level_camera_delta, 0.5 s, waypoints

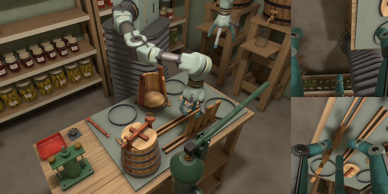R 173 662 666, 0 100 -1, -58 1 81, 34, tips 0 -25 147, 21 13 146, -21 12 146. L 406 580 1172, 0 100 0, -47 0 -88, 142, tips 0 82 147, 71 -41 147, -71 -41 147. Base. Camera 856, -3 65 76, 100 4 0

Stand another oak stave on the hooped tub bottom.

R502542500501499499491t500508500i493496500m507496500 L500500500500500500500 B500500500
